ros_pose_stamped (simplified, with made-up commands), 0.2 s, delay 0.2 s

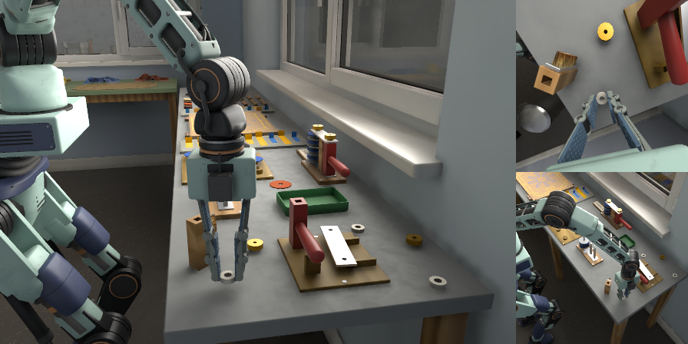R 408 -423 32, 1 -1 -100, 99 -17 1, 23. Base. Camera 366 -1000 384, 15 93 -33, 99 -16 -1
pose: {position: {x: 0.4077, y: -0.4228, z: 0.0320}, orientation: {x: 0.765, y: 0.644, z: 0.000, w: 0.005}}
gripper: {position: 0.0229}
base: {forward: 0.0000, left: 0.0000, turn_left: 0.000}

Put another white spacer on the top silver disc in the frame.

pose: {position: {x: 0.4096, y: -0.3797, z: 0.1109}, orientation: {x: 0.753, y: 0.658, z: -0.001, w: 0.003}}
gripper: {position: 0.0184}
base: {forward: 0.0001, left: 0.0000, turn_left: 0.000}
